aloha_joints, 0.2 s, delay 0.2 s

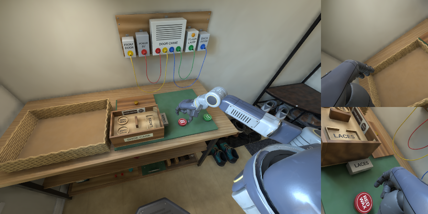R joints 75 72 -92 101 75 -54 -6, 487 -272 76, 0 0 -100, 86 51 0, 41, tips 15 9 124, 15 85 125, 6 43 74, -10 40 66, -21 39 60. L joints 74 97 -48 89 86 -96 16, 470 387 375, 0 0 -100, -100 0 0, 96, tips 15 12 123, 21 -106 124, 4 -106 125, -13 -107 122, -28 -104 102. Torso joints 525. Base. Head -17 46. Camera 110 -23 607, 66 -20 -72, -29 -96 0
[1.289, 1.685, -0.845, 1.558, 1.495, -1.676, 0.273, 1.00, 0.015, 0.012, 0.123, 0.021, -0.106, 0.124, 0.004, -0.106, 0.125, -0.013, -0.107, 0.122, -0.028, -0.104, 0.102, 1.312, 1.250, -1.613, 1.760, 1.309, -0.945, -0.103, 0.42, 0.015, 0.009, 0.124, 0.015, 0.085, 0.125, 0.006, 0.043, 0.074, -0.010, 0.040, 0.066, -0.021, 0.039, 0.060, 0.525, 0.000, 0.000, 0.000, -0.295, 0.803]

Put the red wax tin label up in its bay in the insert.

[1.289, 1.686, -0.845, 1.557, 1.495, -1.676, 0.273, 1.00, 0.015, 0.012, 0.123, 0.021, -0.106, 0.124, 0.004, -0.106, 0.125, -0.013, -0.107, 0.122, -0.028, -0.104, 0.102, 1.319, 1.196, -1.658, 1.733, 1.263, -0.907, -0.128, 0.41, 0.015, 0.011, 0.124, 0.015, 0.083, 0.125, 0.006, 0.043, 0.074, -0.010, 0.041, 0.066, -0.021, 0.039, 0.060, 0.525, 0.000, 0.000, 0.000, -0.295, 0.803]
